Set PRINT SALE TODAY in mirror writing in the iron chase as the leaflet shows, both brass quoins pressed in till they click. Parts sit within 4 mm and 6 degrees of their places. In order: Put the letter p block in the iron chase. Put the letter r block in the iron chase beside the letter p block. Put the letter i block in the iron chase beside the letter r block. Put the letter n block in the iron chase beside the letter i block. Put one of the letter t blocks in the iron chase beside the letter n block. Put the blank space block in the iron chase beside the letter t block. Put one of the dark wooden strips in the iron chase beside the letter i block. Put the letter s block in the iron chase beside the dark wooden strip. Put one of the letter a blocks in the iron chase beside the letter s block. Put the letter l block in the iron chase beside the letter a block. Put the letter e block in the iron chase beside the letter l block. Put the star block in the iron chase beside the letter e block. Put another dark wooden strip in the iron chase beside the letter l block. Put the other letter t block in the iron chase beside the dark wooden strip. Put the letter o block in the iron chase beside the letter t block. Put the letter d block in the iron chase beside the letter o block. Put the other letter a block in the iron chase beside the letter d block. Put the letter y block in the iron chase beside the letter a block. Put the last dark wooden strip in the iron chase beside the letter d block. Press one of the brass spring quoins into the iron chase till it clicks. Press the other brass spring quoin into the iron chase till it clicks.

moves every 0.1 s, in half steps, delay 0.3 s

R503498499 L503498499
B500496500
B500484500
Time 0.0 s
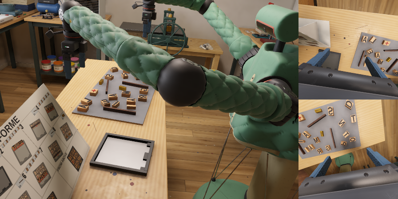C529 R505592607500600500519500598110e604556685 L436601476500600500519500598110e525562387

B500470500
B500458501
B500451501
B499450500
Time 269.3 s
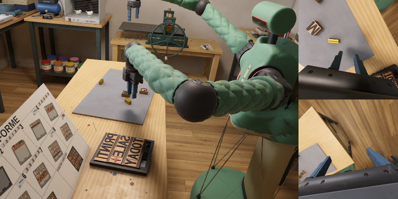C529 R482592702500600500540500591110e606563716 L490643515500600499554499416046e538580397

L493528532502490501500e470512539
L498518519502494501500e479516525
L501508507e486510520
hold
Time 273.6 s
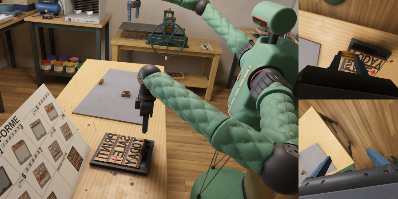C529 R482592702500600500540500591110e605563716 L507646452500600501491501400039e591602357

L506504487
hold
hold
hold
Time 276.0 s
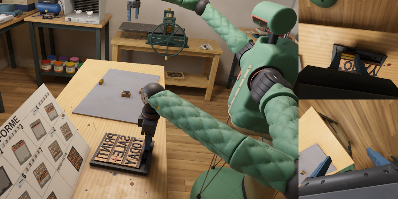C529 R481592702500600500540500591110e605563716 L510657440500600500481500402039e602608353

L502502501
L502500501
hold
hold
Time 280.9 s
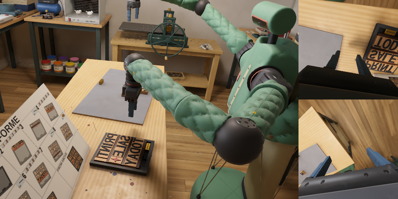C529 R481592702500600500540500591110e605563716 L491644481500600500481500402050e560592375

L446498620e407480613
L447496619e414482618
L447496619e420492619
L443498621502502501500e423498625
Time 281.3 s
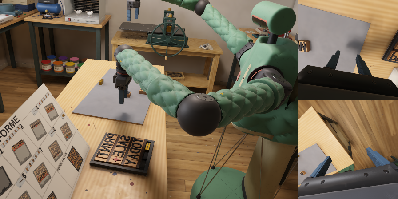C529 R481593703500600500540500591110e606563716 L479644507500600500481500402050e539587395

L444498620e431500629
L444498620e436506631
L445498618e444506633
L446500616e450512634
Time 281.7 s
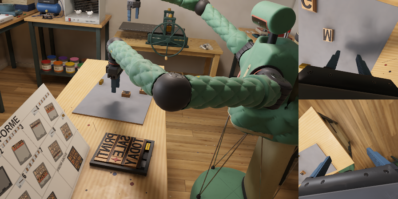C529 R482593703500600500540500591110e606563716 L468644532501600500480500402050e523584418

L447508614e457518635
L449516604e464524629
L458524586e473526614
L467526568
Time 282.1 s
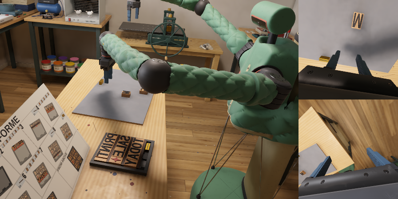C529 R482593703500600500540500591110e606563716 L456644558501600500480500402050e512583444

L476520544
L486512524
L495504511
hold
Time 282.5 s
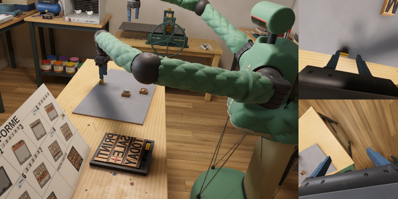C529 R481593703500600500540500592110e606563716 L447649578501600500480500402050e507586466

hold
hold
hold
L500498496
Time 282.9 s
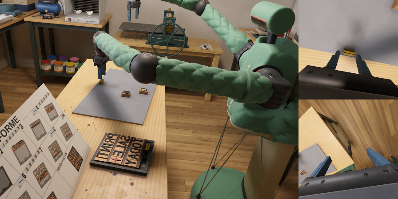C529 R482592703500600500540500591110e606563716 L445651582500600501480501402050e506588470

L501498494
L501498494
hold
hold
hold
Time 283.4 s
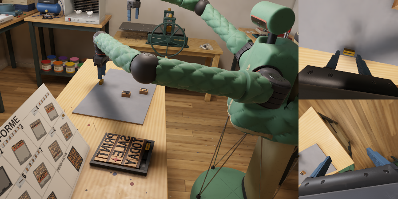C529 R482593703500600500540500591110e606563716 L444652582500600501480501402050e506588470

L500504496
L499510493497500501500
L499518493
L502520496
L501518498
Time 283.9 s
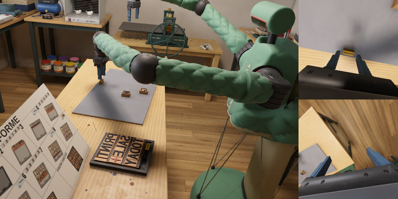C529 R482592703500600500540500591110e606563716 L444652581500600501480501402050e506588470

L501510498e498512519
L503504499
L504500497
hold
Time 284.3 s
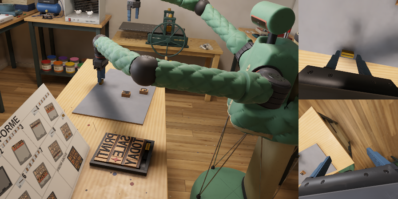C529 R482593703500600500540500591110e606563716 L444657581500600499480499402050e506591470

hold
L501498498500500500478
hold
hold
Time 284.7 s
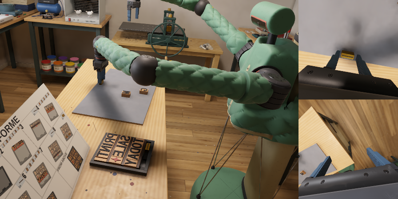C529 R482592703500600500540500591110e606563716 L444658581500600499480499402050e506590470

hold
hold
hold
hold
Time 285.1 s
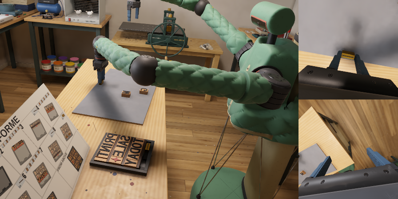C529 R482593703500600500540500591110e606563716 L444658581500600499480499402039e506590470

hold
L503480499
L503460495
L510436474
L521426448e509472462
L533440414e516474426
L546468387e520494399
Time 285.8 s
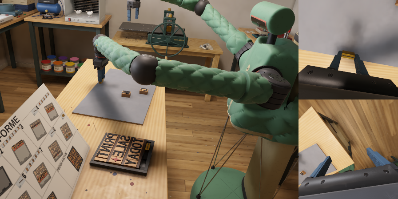C529 R481593703500600500540500591110e606563716 L444654581500600499480499402039e506589470

L551488373501500498500e527506386
L552496372e533508387
L552498370e539508388
L552498370e545510389
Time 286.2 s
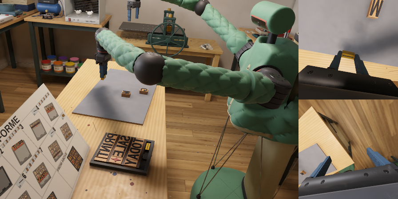C529 R482592703500600500540500592110e606562716 L450643565499600499480499402039e510583452

L552498372e550514393
L552498372e553520397
L551498373e558520399
L551498369501498498500e568518397
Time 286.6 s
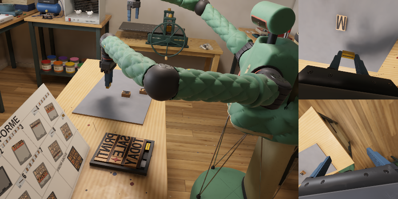C529 R482593703500600500540500591110e606563716 L461643538499600500480500402039e520583425

L551500369e573524400
L552498370e577524406
L552498372e581524412
L552498372e585526417
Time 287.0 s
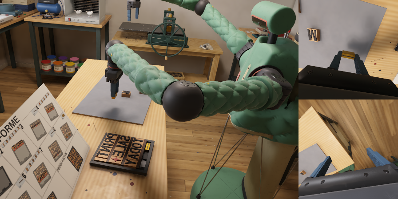C529 R482592703500600500540500592110e606563716 L471643512499600500480500402039e534585401

L551498373e590530420
L550498375e591530428
L552500372e595534433
L552498372e600534437
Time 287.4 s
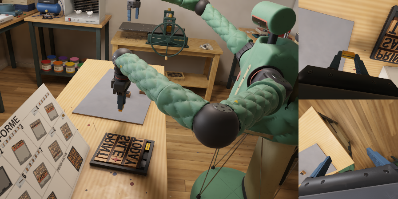C529 R482592703500600500540500591110e606563716 L481643485500600501480501402039e554590380

L551498373
L549500377
L549510381
L546520387500498500500
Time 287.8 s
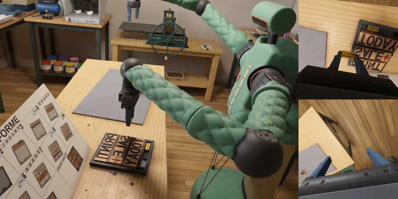C529 R482592702500600500540500592110e606563716 L492643458500600501480501402039e576597363

L540526404
L531526426
L521522452
L514514471
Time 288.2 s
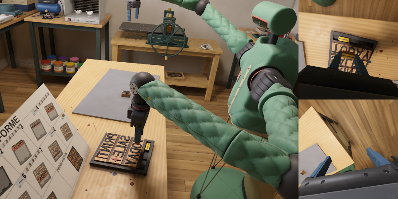C529 R482592702500600500540500591110e605563716 L502646433500600501481501402039e600607353

L507504486
hold
L502496501
hold
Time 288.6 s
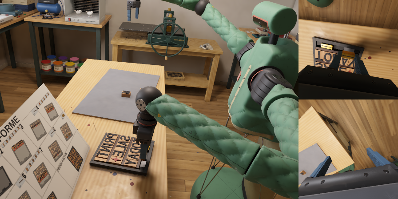C529 R482592702500600500540500591110e605563716 L506651421500600501481501402039e611611350

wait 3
L502496505
L504496506
hold
hold
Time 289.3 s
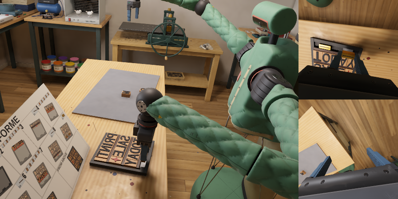C529 R481592702500600500540500592110e605563716 L507651420500600501481501402039e612611350

hold
L502498501498500499500
L500504500
L500508500
L502508501
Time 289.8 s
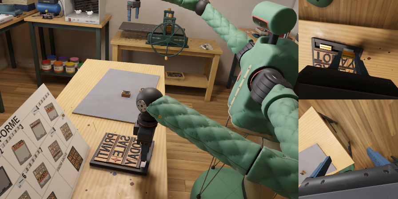C529 R481592702500600500540500591110e605563716 L507651421500600501481501402039e611611350

L504508502
L502508501
L502508501
L502506501
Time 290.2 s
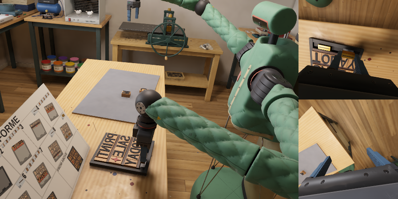C529 R481592702500600500540500591110e605563716 L506654420500600500481500402039e611611350

L504506502
L504506502
L502506501
L501506503
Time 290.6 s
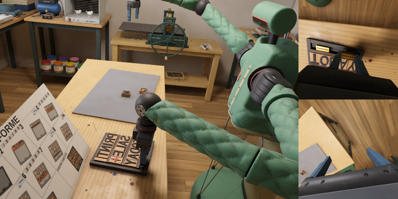C529 R481592702500600500540500591110e605563716 L506656420500600500481500402039e611611350

L501504503
L504502502
L502500501
hold
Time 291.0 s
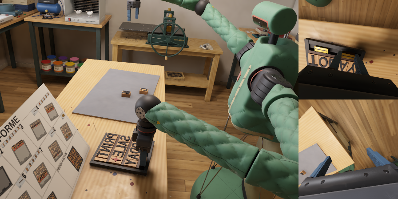C529 R481592702500600500540500591110e605563716 L506658421500600500481500402039e611611350

hold
L502502501
L502506501
L502510501
L502514501
L502516501
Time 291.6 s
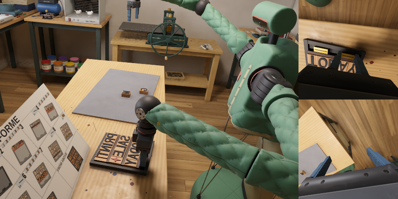C529 R482592702500600500540500591110e605563716 L506659420500600500481500402039e611611350

L502516501
L502516501
hold
hold
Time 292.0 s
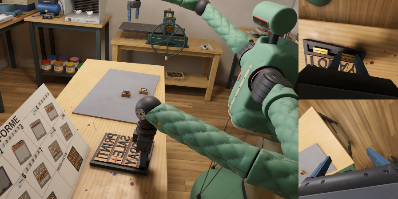C529 R482592702500600500540500592110e605563715 L507659420500600500481500402039e611611350

L502506501
L502498501
L502494501
L502490501
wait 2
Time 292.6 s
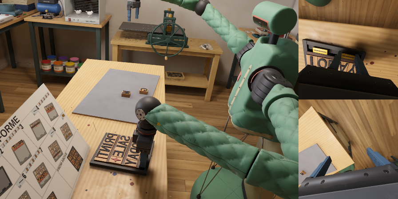C529 R481593702500600500540500591110e605563715 L506659420500600500481500402039e611611350

hold
hold
L504496502
hold
hold
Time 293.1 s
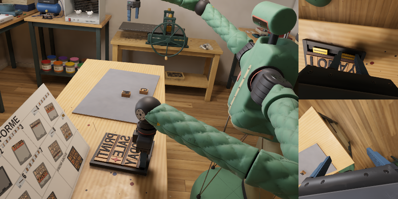C529 R481592702500600500540500591110e605563716 L507659420500600500481500402039e612611350

hold
L502496501
hold
hold
hold
L502496501500500500510
L502496501500500500505
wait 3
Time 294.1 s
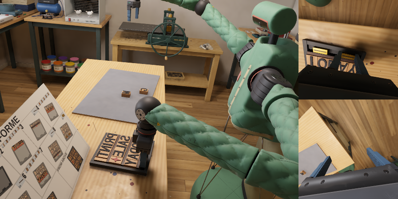C529 R481592702500600500540500591110e605563716 L506659420500600500481500402042e612611350

hold
L501478503
L497458505499500502540
L488432516499500502540
L479416525500500500540
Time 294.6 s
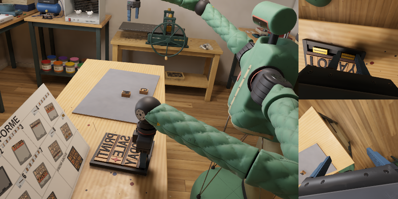C529 R481592702500600500540500591110e605563716 L506659420500600500481500402044e612611350

L466402537500500500540
L461404543500500500540
L461416543498500499525
L469434536
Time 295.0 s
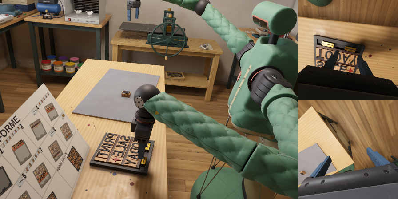C529 R482592702500600500540500591110e605563716 L504647423500600500481500402067e607609351

L479452525
L490470515
L496484507
hold
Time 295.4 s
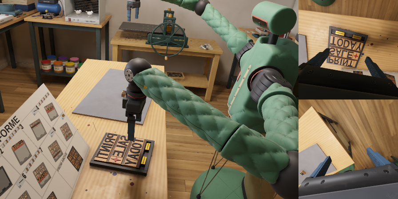C529 R481592702501600500540500592110e605563716 L496630431500600499481499402110e593604356

hold
R502498501 L502496501
hold
hold
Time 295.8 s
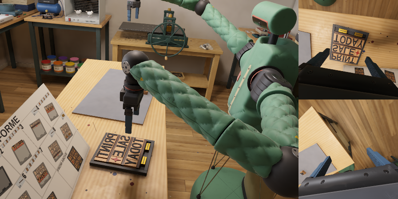C529 R482592702500600500540500591110e605563716 L494627433500600499481499402110e590602357

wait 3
L504498500
hold
hold
L502496501
hold
hold
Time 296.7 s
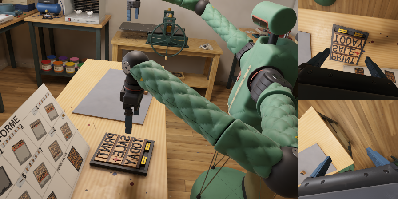C529 R481592702500600500540500591110e605563716 L494627433500600499481499402110e590602357

hold
hold
hold
hold
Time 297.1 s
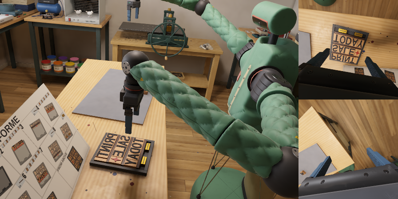C529 R481592702500600500540500591110e605563716 L494627433500600499481499402110e590602357

hold
hold
hold
hold
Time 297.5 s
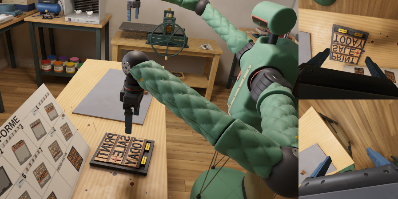C529 R481592702500600500540500591110e605563716 L494627433500600499481499402110e590602357

done
